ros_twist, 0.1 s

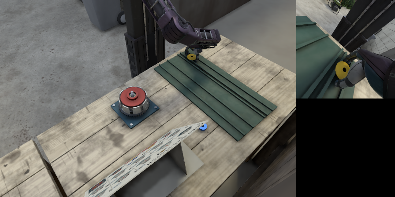R 261 43 20, -2 0 -100, -100 0 2, 60, tips 13 3 104, 20 76 105, 5 76 105, -8 33 55, -18 32 50. Base. Camera 842 -694 792, -51 36 -78, 63 78 -5

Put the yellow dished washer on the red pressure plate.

twist: {linear: {x: 0.001, y: 0.000, z: 0.010}, angular: {x: 0.00, y: 0.00, z: 0.00}}
gripper: {position: 0.060}
thumb: {thumb_x: 0.000, thumb_y: 0.000, thumb_z: 0.000}
index: {index_x: 0.000, index_y: 0.000, index_z: 0.000}
middle: {middle_x: 0.000, middle_y: 0.000, middle_z: 0.000}
ring: {ring_x: 0.000, ring_y: 0.000, ring_z: 0.000}
little: {little_x: 0.000, little_y: 0.000, little_z: 0.000}
cmd_vel: {linear: {x: 0.000, y: 0.000}, angular: {z: 0.00}}
